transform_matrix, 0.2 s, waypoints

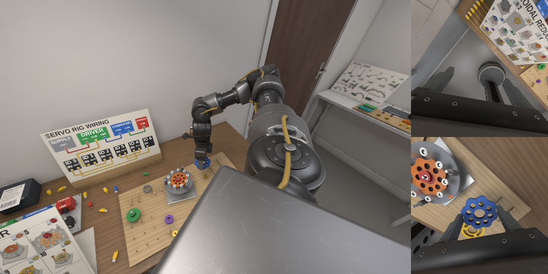R 364 -515 132, 0 0 -100, 35 -94 0, 75. L 521 359 445, 0 0 -100, 0 -100 0, 110. Base. Head -60 42. Camera 92 -73 753, 37 -64 -67, -87 -50 0
right matrix: 0.937 0.348 0.001 0.364 0.348 -0.937 0.000 -0.515 0.001 0.001 -1.000 0.132; gripper: 0.075
left matrix: 1.000 0.000 -0.001 0.521 0.000 -1.000 0.001 0.359 -0.001 -0.001 -1.000 0.445; gripper: 0.110
base: 0.000 0.000 0.000
head: -1.047 0.732

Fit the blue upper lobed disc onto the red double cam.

right matrix: 0.928 0.374 0.000 0.390 0.374 -0.928 0.003 -0.463 0.001 -0.003 -1.000 0.153; gripper: 0.069
left matrix: 1.000 0.000 0.000 0.521 0.000 -1.000 -0.001 0.359 0.000 0.001 -1.000 0.445
